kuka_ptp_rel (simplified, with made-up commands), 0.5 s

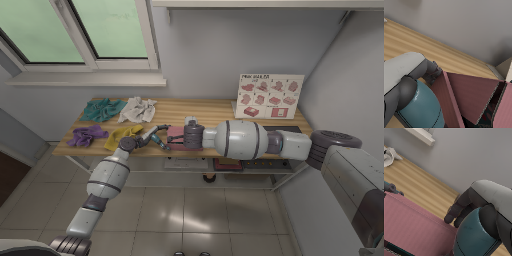R joints 70 32 -89 114 7 -82 89, 634 22 886, 23 0 -97, 97 -1 23, 65, tips 21 12 153, 30 96 155, 6 98 154. L joints 19 23 -9 88 82 -45 6, 664 148 798, 2 -89 -46, -100 -2 0, 119, tips 21 20 147, 30 -137 150, 6 -131 154. Torso joints 540. Base. Head 1 50. Camera 142 2 1514, 64 1 -77, 2 -100 0

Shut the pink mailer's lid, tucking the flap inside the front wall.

R: PTP_REL {A1 -1.88, A2 -0.12, A3 -2.78, A4 0.18, A5 -9.88, A6 -0.44, A7 3.58}
R: GRIP(40.9)
R: SET_thumb({thumb_x -0.2, thumb_y 5.2, thumb_z -0.1})
R: SET_index({index_x -0.1, index_y -5.2, index_z 0.1})
R: SET_middle({middle_x 0.1, middle_y -4.3, middle_z 0.0})
L: PTP_REL {A1 -0.01, A2 -0.01, A3 -0.01, A4 -0.06, A5 0.02, A6 0.00, A7 -0.04}
L: GRIP(118.4)
L: SET_thumb({thumb_x 1.2, thumb_y -0.2, thumb_z -0.3})
